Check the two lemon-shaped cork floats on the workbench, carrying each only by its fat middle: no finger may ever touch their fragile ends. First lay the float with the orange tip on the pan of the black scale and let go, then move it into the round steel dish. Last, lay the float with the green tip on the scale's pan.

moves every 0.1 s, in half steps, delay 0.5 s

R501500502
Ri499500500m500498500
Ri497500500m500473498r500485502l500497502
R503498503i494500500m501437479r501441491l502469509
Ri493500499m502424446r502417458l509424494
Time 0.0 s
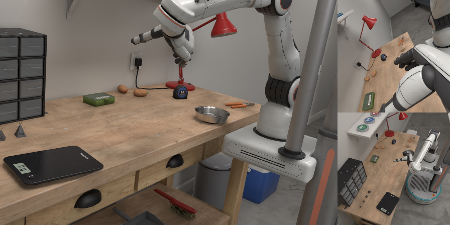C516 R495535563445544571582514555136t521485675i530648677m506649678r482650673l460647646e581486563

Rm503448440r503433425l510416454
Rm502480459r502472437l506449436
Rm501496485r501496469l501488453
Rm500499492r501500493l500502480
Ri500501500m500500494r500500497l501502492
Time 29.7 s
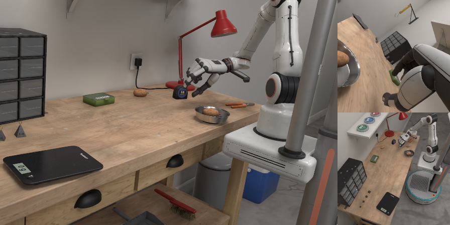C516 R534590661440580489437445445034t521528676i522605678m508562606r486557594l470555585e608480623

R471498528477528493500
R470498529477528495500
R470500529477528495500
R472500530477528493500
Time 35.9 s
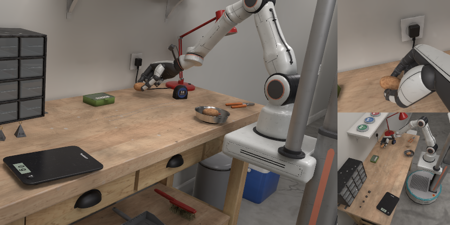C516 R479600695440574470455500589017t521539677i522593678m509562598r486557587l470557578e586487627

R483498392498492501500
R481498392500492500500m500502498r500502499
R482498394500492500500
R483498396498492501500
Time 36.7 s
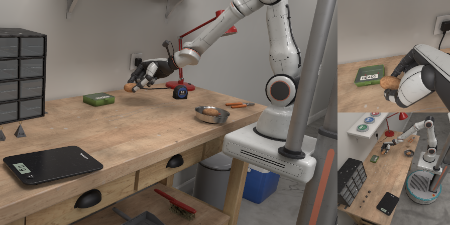C516 R471594651443575466448500585018t521539677i522593678m509563590r486560580l469560573e592478607

R485498416498494501500
R486498418498494501500
R486498420498494501500
R488496418498494501500
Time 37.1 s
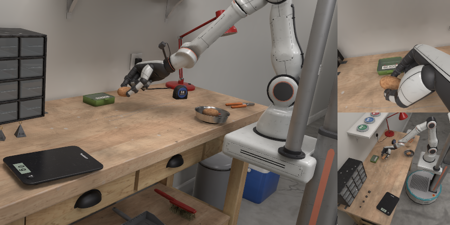C516 R467594626445575462443500582018t521539677i522593678m509564589r486560580l469560573e593477599

R488496418500494500500
R487496416500494500500
R486494414498494501500
R486494412498492501500
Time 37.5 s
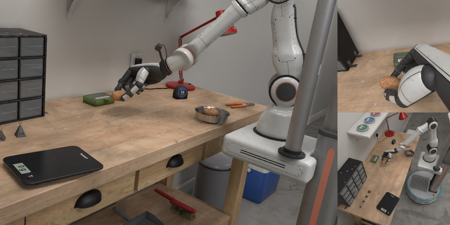C516 R464594610447575460440500580018t521539677i522593678m509564589r486560580l469560573e593476596

R484496406498492501500
R483496403498492501500
R485494396498492501500
R484494394498494501500
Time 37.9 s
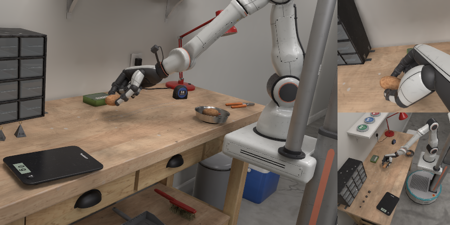C516 R460594592448575459437500578018t521539677i522593678m509564589r486560580l469560573e592477593

R482494394498494501500
R482496394498492501500
R483494396498492501500
R485494396498492501500
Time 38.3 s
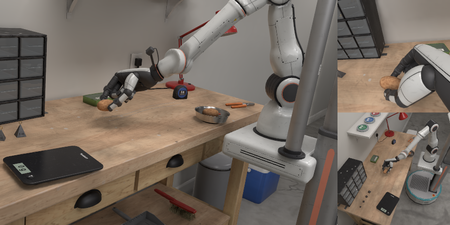C516 R456593569451575455433500574018t521539677i522593678m509564589r486560580l469560573e587478587

R485494396501492502500
R482494394499494503500
R482496394498494501500
R483496396498494501500
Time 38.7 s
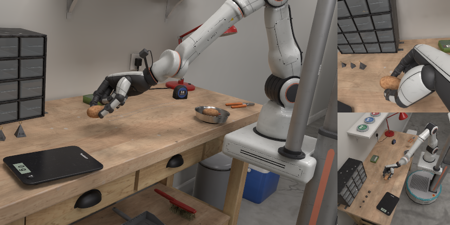C516 R452593548453575453430500571018t522539677i522593678m509564589r486560580l469560573e583480581

R483496396498494501500
R483498396498494501500
R486508406500494500500
R488520418
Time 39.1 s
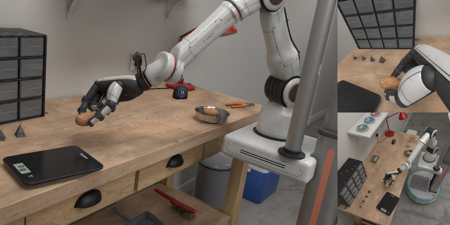C516 R448593524455575451427500568018t521539677i522593678m509564589r486560580l469560573e577484573

R490532444499498503500
R494542468
R498540486498498501500
R499530498498498501500
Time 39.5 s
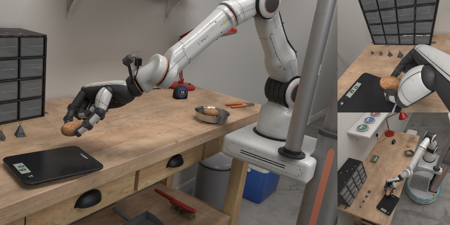C516 R443593498458575449423500564018t522539677i522593678m509564589r486560580l469560573e570493560

R501514502
hold
hold
hold
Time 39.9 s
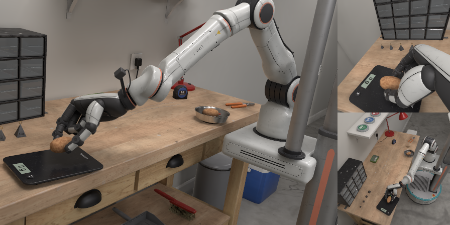C516 R441600487458575449422500563018t522539677i522593678m509564589r486560580l469560573e566499555

hold
R501498504
R502498506
hold
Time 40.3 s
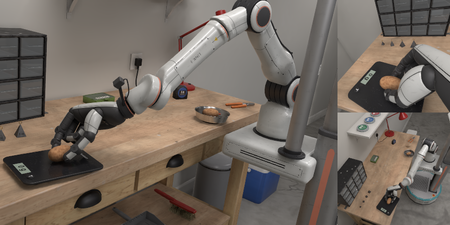C516 R441605486458574448422500562018t521539677i522593678m509564589r486560580l469560573e564501553

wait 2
R501500502
R501504502
R503508501
R503510501
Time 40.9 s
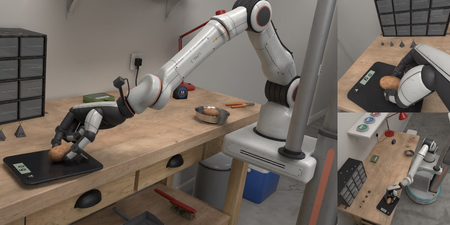C516 R441605487458574448422500562018t521539677i522593678m509564589r486560580l469560573e564500554

R503508501
R503498501
hold
hold
hold
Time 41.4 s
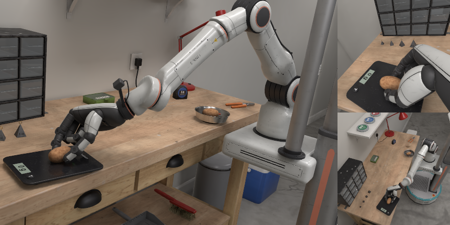C516 R441606487458574448422500562018t522539677i522593678m509564589r486560580l469560573e564501553

hold
hold
R501500502t500506499i501494499
Rt500501500i500499500
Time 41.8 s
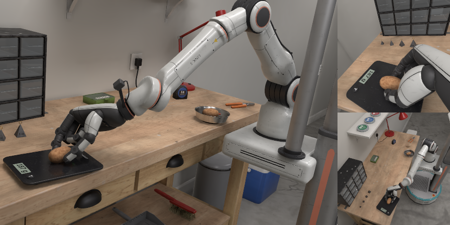C516 R441606487458574448422500562018t522539677i522593678m509564589r486560580l469560573e564501553

Rt500499500i500501500
Rt500499500i500502500
Rt500498500i500502500
Rt500498500i500502500
